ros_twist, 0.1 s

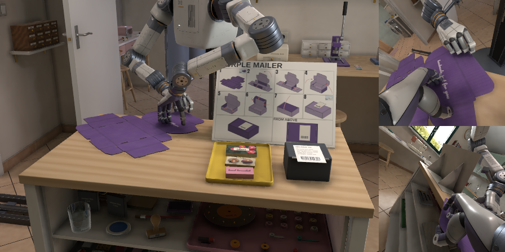R 246 134 -5, -5 43 -90, -11 89 44, 26, tips 16 19 106, 16 75 107, 6 44 75, -10 40 66, -21 39 60. L 371 237 23, -10 11 -99, -9 99 12, 72, tips 15 -3 124, 21 -91 125, 4 -90 125, -12 -92 122, -28 -93 108. Base. Camera 1211 1448 541, -56 -75 -34, -80 60 -1

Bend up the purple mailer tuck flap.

right_twist: {linear: {x: 0.002, y: -0.001, z: 0.072}, angular: {x: 0.00, y: 0.00, z: 0.00}}
right_gripper: {position: 0.025}
right_thumb: {thumb_x: 0.000, thumb_y: 0.000, thumb_z: 0.000}
right_index: {index_x: 0.000, index_y: 0.000, index_z: 0.000}
right_middle: {middle_x: 0.000, middle_y: 0.000, middle_z: 0.000}
right_ring: {ring_x: 0.000, ring_y: 0.000, ring_z: 0.000}
right_little: {little_x: 0.000, little_y: 0.000, little_z: 0.000}
left_twist: {linear: {x: 0.000, y: 0.000, z: 0.000}, angular: {x: 0.00, y: 0.00, z: 0.00}}
left_gripper: {position: 0.077}
left_thumb: {thumb_x: 0.000, thumb_y: 0.000, thumb_z: 0.000}
left_index: {index_x: 0.000, index_y: 0.000, index_z: 0.000}
left_middle: {middle_x: 0.000, middle_y: 0.000, middle_z: 0.000}
left_ring: {ring_x: 0.000, ring_y: 0.000, ring_z: 0.000}
left_little: {little_x: 0.000, little_y: 0.000, little_z: 0.000}
cmd_vel: {linear: {x: 0.000, y: 0.000}, angular: {z: 0.00}}
